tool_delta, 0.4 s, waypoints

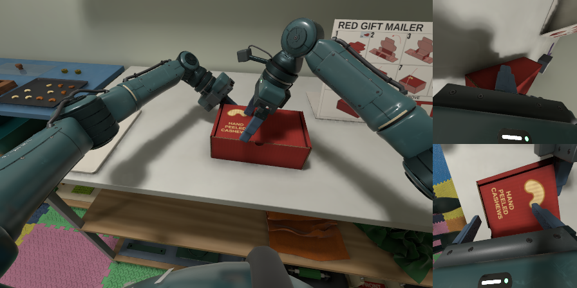R 78 297 398, -39 92 1, 19 7 98, 110. L 70 349 519, 75 64 -15, 63 -77 -13, 0. Base. Head 12 43. Camera 394, 0 68 73, 100 0 0

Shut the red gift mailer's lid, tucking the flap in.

R499496498506499502499 L505508494500500500501 B500500500
